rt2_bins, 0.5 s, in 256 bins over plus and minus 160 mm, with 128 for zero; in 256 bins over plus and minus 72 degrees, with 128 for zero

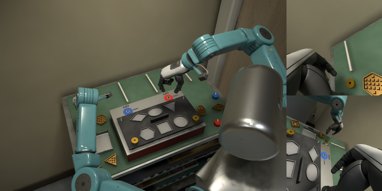R 472 -75 1041, 0 0 -100, 80 60 0, 20, tips 15 23 124, 15 71 126, 6 44 74. L 705 195 914, 0 0 -100, -100 -4 0, 28, tips 15 -17 124, 15 -77 125, 6 -44 75. Base. Camera 67 408 1683, 52 -44 -73, -67 -74 -3

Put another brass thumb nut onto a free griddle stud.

0 135 70 138 128 128 150 203 128 128 128 128 128 128 128 128 128 141 124 99 127 128 138 181 128 128 128 128 128 128 128 128 128 128 128 128
